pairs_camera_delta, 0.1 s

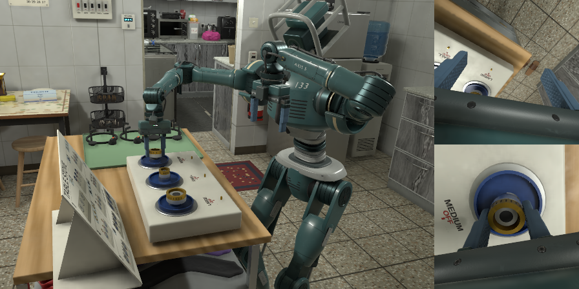R -227 32 1403, 0 98 19, -94 6 -33, 46. L 152 -66 1153, -4 94 35, 62 30 -73, 110. Base. Camera 632, 4 -94 -35

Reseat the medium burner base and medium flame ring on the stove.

R: position x=+0 y=+1 z=+0 rotation rx=+3.1 ry=+0.0 rz=+0.4 grip=-9 | L: position x=+0 y=+0 z=+0 | base forward=+0 left=+0 turn_left=+0.0
